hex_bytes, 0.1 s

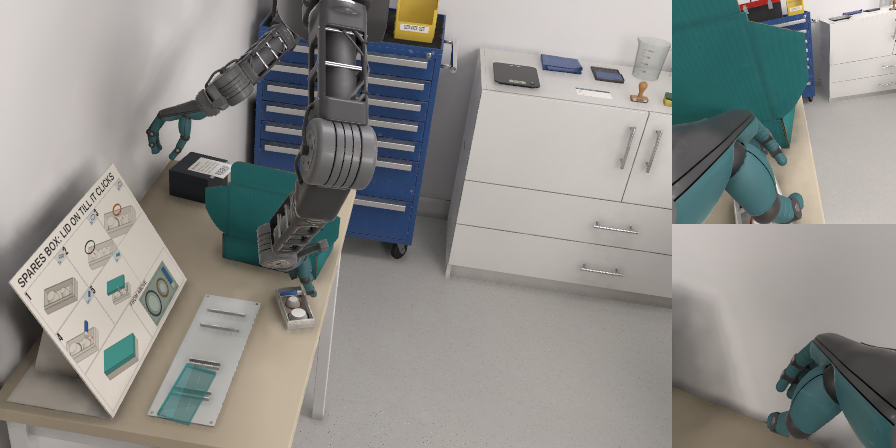R -326 828 1628, -25 93 -29, -96 -21 17, 26, tips 15 27 125, 21 67 125, 4 67 125, -13 68 121. L 30 976 1349, 37 92 7, 14 2 -99, 24, tips 17 -20 122, 16 -74 125, 6 -44 70, -10 -40 63. Base. Camera 1017, 4 52 85, 100 -9 0

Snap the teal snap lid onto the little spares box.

800800800800800800BAF8008008008008008008008008008008008008258537E47CF7958C24478058217F37FF7F27FD800800800800800800800800800
